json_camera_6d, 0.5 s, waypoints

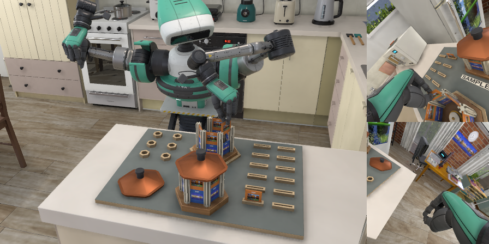R -389 -220 1356, 3 88 47, -38 44 -81, 0, tips 13 41 123, 19 51 125, 6 44 68, -10 41 60, -21 40 55. L 141 -5 1174, 15 88 44, -75 -19 63, 0, tips 15 -41 124, 16 -54 126, 7 -44 65, -10 -41 58, -22 -41 52. Base. Camera 718, -3 -88 -47
{"right": {"position": [-0.389, -0.220, 1.356], "rotation": [0.924, 0.156, -0.350, -0.382, 0.445, -0.810], "gripper": 0.000, "thumb": [0.013, 0.041, 0.123], "index": [0.019, 0.051, 0.125], "middle": [0.006, 0.044, 0.068], "ring": [-0.010, 0.041, 0.060], "little": [-0.021, 0.040, 0.055]}, "left": {"position": [0.141, -0.005, 1.174], "rotation": [-0.645, 0.427, -0.633, -0.749, -0.192, 0.634], "gripper": 0.000, "thumb": [0.015, -0.041, 0.124], "index": [0.016, -0.054, 0.126], "middle": [0.007, -0.044, 0.065], "ring": [-0.010, -0.041, 0.058], "little": [-0.022, -0.041, 0.052]}, "base": [0.000, 0.000, 0.000]}

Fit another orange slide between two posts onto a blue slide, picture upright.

{"right": {"position": [-0.389, -0.220, 1.356], "rotation": [0.924, 0.156, -0.350, -0.382, 0.445, -0.810], "gripper": 0.000, "thumb": [0.014, 0.043, 0.122], "index": [0.019, 0.048, 0.124], "middle": [0.006, 0.044, 0.068], "ring": [-0.010, 0.041, 0.060], "little": [-0.021, 0.040, 0.055]}, "left": {"position": [0.142, 0.021, 1.187], "rotation": [-0.645, 0.428, -0.633, -0.749, -0.192, 0.634], "gripper": 0.000, "thumb": [0.015, -0.044, 0.123], "index": [0.017, -0.049, 0.124], "middle": [0.007, -0.044, 0.066], "ring": [-0.010, -0.041, 0.059], "little": [-0.021, -0.041, 0.052]}, "base": [0.000, 0.000, 0.000]}
